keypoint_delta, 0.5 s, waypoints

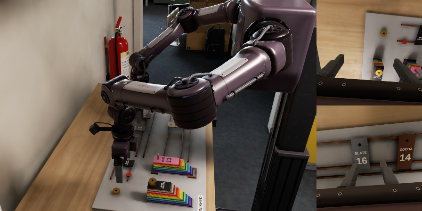R -64 821 1293, 0 100 0, 12 0 99, 48. L -93 698 801, 0 100 0, 12 0 99, 110. Base. Camera 1632, 1 50 86, 100 -3 0

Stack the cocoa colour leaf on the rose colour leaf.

R470522601500500501500500501 L500500500 B500500500
